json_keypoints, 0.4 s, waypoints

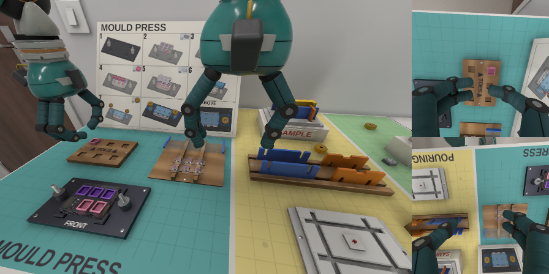R 366 -92 118, 0 0 -100, 34 94 0, 79, tips 0 -49 145, 12 47 147, -12 47 147. L 529 185 56, -1 0 -100, 94 -35 -1, 22, tips 0 20 130, 12 -19 131, -12 -19 131. Base. Head -12 34. Camera 195 -18 242, 81 -17 -57, -20 -98 0
{"right": {"points": [365.6, -92.2, 238.0, 348.9, -138.9, 118.0, 382.6, -45.6, 118.0], "thumb": [0.0, -48.8, 145.5], "index": [11.5, 47.5, 146.8], "middle": [-11.5, 47.5, 146.8]}, "left": {"points": [530.6, 184.3, 175.7, 548.8, 177.3, 55.5, 509.1, 192.0, 56.1], "thumb": [0.0, 20.5, 129.6], "index": [11.5, -19.0, 131.2], "middle": [-11.5, -19.0, 130.8]}, "base": [0.0, 0.0, 0.000], "head": [-0.202, 0.601]}

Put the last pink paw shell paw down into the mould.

{"right": {"points": [365.6, -92.3, 237.9, 348.8, -139.0, 117.9, 382.6, -45.5, 118.0], "thumb": [0.0, -48.8, 145.4], "index": [11.5, 47.9, 146.8], "middle": [-11.5, 47.8, 146.8]}, "left": {"points": [555.6, 191.7, 152.9, 576.0, 184.3, 33.0, 535.9, 198.8, 32.8], "thumb": [0.0, 20.6, 129.7], "index": [11.5, -19.1, 131.1], "middle": [-11.5, -18.8, 130.8]}, "base": [-0.1, 0.0, 0.000]}
